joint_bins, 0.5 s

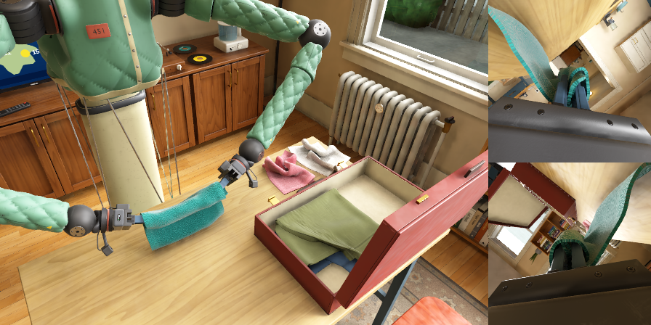R joints 67 57 -115 114 54 18 129, 582 -108 143, 31 92 -25, -63 0 -78, 8. L joints 67 55 -115 114 59 17 124, 582 88 143, 31 -92 -25, 63 0 78, 9. Torso joints 844. Base. Camera 1314 -294 939, -64 44 -63, 56 83 1

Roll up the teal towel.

137 123 104 129 130 128 163 16 139 122 102 130 127 128 166 18 128 128 128 128
